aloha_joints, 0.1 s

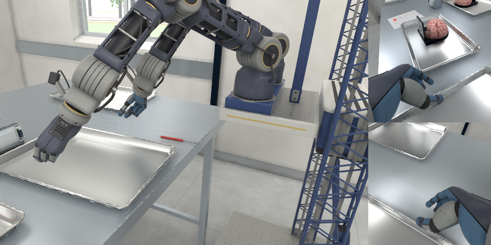R joints -47 64 29 71 114 -64 25, 593 384 90, 54 44 -72, 7 -87 -48, 16, tips 12 19 104, 13 60 105, 5 36 62, -8 34 56. L joints 54 60 -25 72 69 37 -4, 542 737 124, 58 -27 -77, 6 -93 37, 16, tips 13 -19 105, 13 -60 105, 5 -37 62, -9 -34 56. Torso joints 671. Camera 38 1111 436, 37 -84 -38, -91 -42 4
[0.939, 1.047, -0.445, 1.253, 1.206, 0.639, -0.063, 0.20, 0.013, -0.019, 0.105, 0.013, -0.060, 0.105, 0.005, -0.037, 0.062, -0.009, -0.034, 0.056, -0.826, 1.120, 0.506, 1.240, 1.984, -1.121, 0.430, 0.20, 0.012, 0.019, 0.104, 0.013, 0.060, 0.105, 0.005, 0.036, 0.062, -0.008, 0.034, 0.056, 0.671]

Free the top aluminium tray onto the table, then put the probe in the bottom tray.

[0.940, 1.047, -0.445, 1.253, 1.206, 0.639, -0.063, 0.21, 0.013, -0.019, 0.105, 0.013, -0.059, 0.105, 0.005, -0.037, 0.062, -0.009, -0.033, 0.056, -0.826, 1.120, 0.506, 1.240, 1.984, -1.121, 0.430, 0.37, 0.012, 0.007, 0.106, 0.012, 0.074, 0.107, 0.005, 0.036, 0.062, -0.008, 0.034, 0.056, 0.671]
